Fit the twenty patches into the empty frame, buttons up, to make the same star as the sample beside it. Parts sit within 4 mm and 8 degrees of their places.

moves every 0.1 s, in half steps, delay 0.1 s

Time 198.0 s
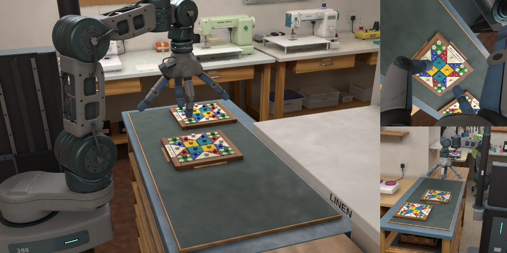C523 R493597512500600500473500596065t500458658i624500638m500542657r376500638e440538464

hold
hold
hold
hold
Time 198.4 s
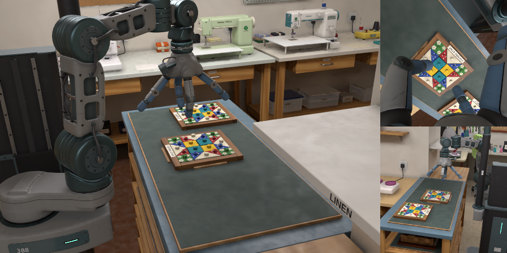C523 R493597512500600500473500596065t500458658i624500638m500542657r376500638e440538464

hold
hold
hold
hold
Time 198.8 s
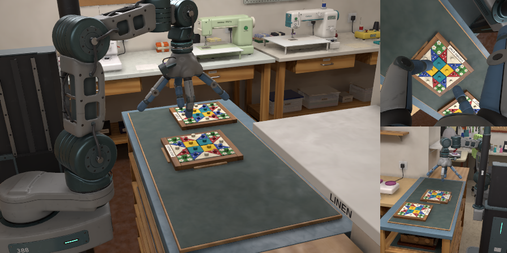C523 R493597512500600500473500596065t500458658i624500638m500542657r376500638e440538464

done
